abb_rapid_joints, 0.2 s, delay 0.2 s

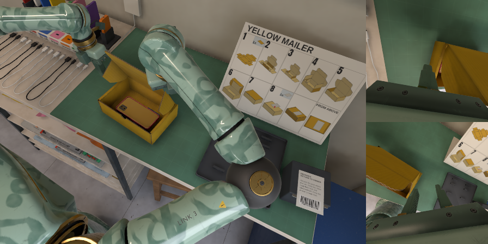R joints 118 38 -77 108 126 -120 68, 550 -146 247, 40 4 -92, 63 -74 25, 42. L joints 107 41 -89 97 127 -97 81, 560 160 109, 5 -22 -97, -6 -97 22, 0. Torso joints 205. Base. Camera 171 -353 747, 49 23 -84, 51 -85 7
T_ROB_R: MoveAbsJ [117.6,37.8,-76.8,108.5,125.6,-119.7,67.6], vmax, fine, tool0;
T_ROB_R: g_MoveTo 42.4;
T_ROB_L: MoveAbsJ [107.4,41.4,-88.6,96.8,127.0,-97.1,81.4], vmax, fine, tool0;
T_ROB_L: g_MoveTo 0.0;
Set_torso [205.4];
Set_base [0.0,0.0,0.0];

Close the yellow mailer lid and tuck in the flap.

T_ROB_R: MoveAbsJ [117.3,21.5,-72.2,83.3,132.3,-132.7,35.8], vmax, fine, tool0;
T_ROB_R: g_MoveTo 60.4;
T_ROB_L: MoveAbsJ [107.0,38.0,-88.3,87.7,132.4,-99.9,76.9], vmax, fine, tool0;
Set_torso [203.6];
Set_base [-0.1,0.1,0.0];
